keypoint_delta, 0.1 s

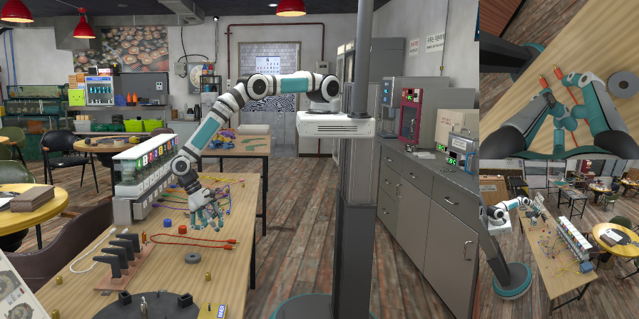R -86 511 1251, 50 86 -12, -83 52 21, 39, tips 0 28 100, 20 -7 146, 16 22 108, -16 22 109, -19 -7 147. Base. Camera 1418, 0 21 98, 100 1 0

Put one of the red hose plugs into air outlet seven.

R501535495495503500502498498t500500499i500500500m500500500r500500500l499500500 B500500500
